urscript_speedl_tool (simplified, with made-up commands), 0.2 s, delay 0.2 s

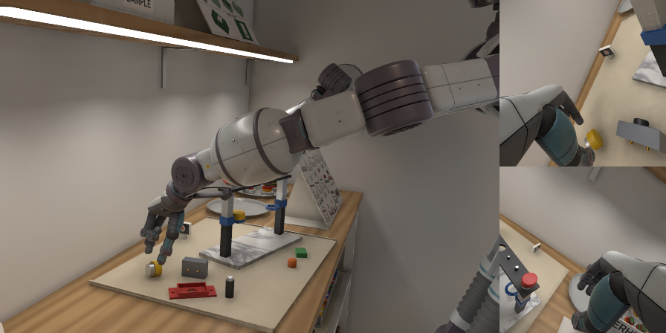R 153 228 1535, 0 100 0, -95 0 31, 43, tips 21 26 153, 34 90 155, 9 90 154. L -206 435 1093, -22 96 -16, 58 0 -81, 32, tips 21 -22 153, 21 -94 155, 9 -55 93. Base. Camera 1327, 1 19 98, 100 -5 0

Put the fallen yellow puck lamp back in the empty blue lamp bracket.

right: speedl(in_tool([0.000, 0.000, 0.000, 0.00, 0.00, 0.00]), a=5)
right: rq_move(162)
right: set_thumb([0.000, 0.000, 0.000])
right: set_index([0.000, 0.000, 0.000])
right: set_middle([0.000, 0.000, 0.000])
left: speedl(in_tool([0.020, 0.003, 0.065, 0.01, 0.00, 0.03]), a=5)
left: rq_move(187)
left: set_thumb([0.000, 0.000, 0.000])
left: set_index([0.000, 0.008, 0.000])
left: set_middle([0.000, 0.000, 0.000])
set_base([0.000, 0.000, 0.00])
